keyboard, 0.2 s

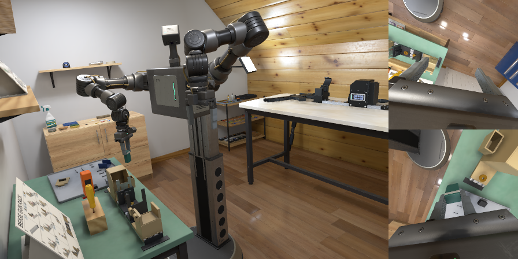R -427 487 1419, 0 100 0, -32 0 -95, 33. L 6 245 953, 0 100 0, 67 0 -74, 110. Base. Camera 1527, -2 27 96, 100 9 0

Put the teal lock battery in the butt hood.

R> d16 r8 s39 q15 x10
